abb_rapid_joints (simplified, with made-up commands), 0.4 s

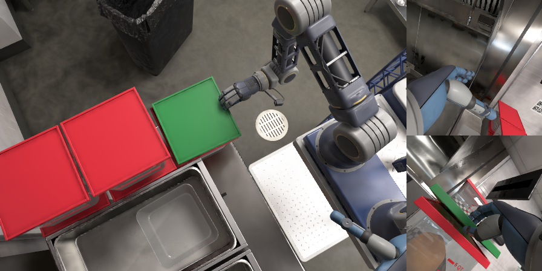R joints 81 56 -4 134 -85 -97 -10, 441 -419 180, 82 0 -57, 57 0 82, 11, tips 14 27 104, 20 50 105, 4 51 105, -11 50 102. L joints -2 -34 13 117 -7 15 93, 539 -14 714, 66 -71 -24, -74 -66 -7, 81, tips 13 10 103, 18 -89 104, 3 -89 105, -11 -90 102. Torso joints 738. Camera 678 -129 1234, -12 -22 -97, -88 47 0
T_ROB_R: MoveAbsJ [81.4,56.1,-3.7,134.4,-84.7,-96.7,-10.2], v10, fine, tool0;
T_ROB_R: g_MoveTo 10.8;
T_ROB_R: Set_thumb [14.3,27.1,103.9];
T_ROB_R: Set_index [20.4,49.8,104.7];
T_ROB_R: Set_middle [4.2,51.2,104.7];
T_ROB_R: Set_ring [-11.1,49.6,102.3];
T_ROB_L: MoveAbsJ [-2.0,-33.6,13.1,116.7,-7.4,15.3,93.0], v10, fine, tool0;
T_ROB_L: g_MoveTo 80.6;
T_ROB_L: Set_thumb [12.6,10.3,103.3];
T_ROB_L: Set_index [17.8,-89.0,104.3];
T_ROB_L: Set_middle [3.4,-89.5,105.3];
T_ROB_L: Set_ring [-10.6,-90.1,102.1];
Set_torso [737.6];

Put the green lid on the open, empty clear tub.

T_ROB_R: MoveAbsJ [84.9,48.2,-2.8,137.7,-87.8,-99.4,-5.6], v200, fine, tool0;
T_ROB_R: g_MoveTo 0.0;
T_ROB_R: Set_thumb [17.7,61.3,85.0];
T_ROB_R: Set_index [16.5,31.3,95.8];
T_ROB_R: Set_middle [4.4,40.0,99.9];
T_ROB_R: Set_ring [-10.4,43.5,100.0];
T_ROB_L: MoveAbsJ [-1.9,-33.7,13.1,117.0,-7.4,15.1,93.0], v10, fine, tool0;
Set_torso [739.0];
